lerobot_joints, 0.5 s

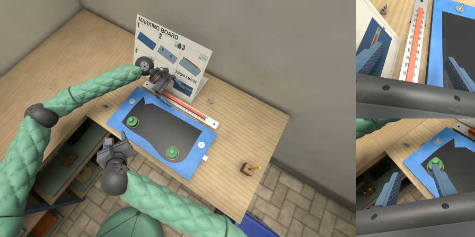R joints 82 12 -79 119 -130 59 45, 583 321 202, 32 76 -57, 92 -39 0, 55. L joints 69 51 -66 78 -57 67 -66, 922 314 78, 12 -80 -59, -99 -15 0, 110. Torso joints 542. Camera 647 24 820, 24 25 -94, 67 -74 -2
{"right_j1.pos": 82.0, "right_j2.pos": 12.2, "right_j3.pos": -78.8, "right_j4.pos": 119.0, "right_j5.pos": -129.7, "right_j6.pos": 59.2, "right_j7.pos": 45.4, "right_grip.pos": 50, "left_j1.pos": 69.5, "left_j2.pos": 51.4, "left_j3.pos": -65.9, "left_j4.pos": 78.5, "left_j5.pos": -56.5, "left_j6.pos": 67.1, "left_j7.pos": -66.0, "left_grip.pos": 100, "t1.pos": 541.7}

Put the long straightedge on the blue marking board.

{"right_j1.pos": 82.0, "right_j2.pos": 12.2, "right_j3.pos": -78.8, "right_j4.pos": 119.0, "right_j5.pos": -129.7, "right_j6.pos": 59.2, "right_j7.pos": 45.4, "right_grip.pos": 50, "left_j1.pos": 68.2, "left_j2.pos": 50.6, "left_j3.pos": -66.0, "left_j4.pos": 78.0, "left_j5.pos": -56.8, "left_j6.pos": 66.3, "left_j7.pos": -67.0, "left_grip.pos": 53, "t1.pos": 541.6}
